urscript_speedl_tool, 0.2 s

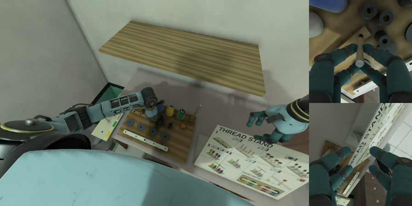R 380 396 131, 0 100 -1, 11 -1 -99, 29, tips 19 -23 131, 19 23 131, -19 23 131, -19 -23 131. L -26 644 299, 0 100 0, 48 0 -88, 5, tips 19 10 131, 19 -12 131, -19 -6 130, -19 6 130. Base. Head 18 58. Camera 730, 0 85 53, 100 0 0

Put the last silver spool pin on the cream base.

speedl(in_tool([0.002, 0.000, 0.001, 0.00, 0.00, 0.00]), a=5) # right
rq_move(187) # right
set_thumb([0.000, 0.000, 0.000]) # right
set_index([0.000, 0.000, 0.000]) # right
set_middle([0.000, 0.000, 0.000]) # right
set_ring([0.000, 0.000, 0.000]) # right
speedl(in_tool([-0.221, -0.057, -0.043, 0.01, 0.01, -0.89]), a=5) # left
rq_move(255) # left
set_thumb([0.000, 0.000, 0.000]) # left
set_index([0.000, 0.000, 0.000]) # left
set_middle([0.000, 0.000, 0.000]) # left
set_ring([0.000, 0.000, 0.000]) # left
set_base([0.000, 0.000, 0.00])
set_head([0.00, 0.00])
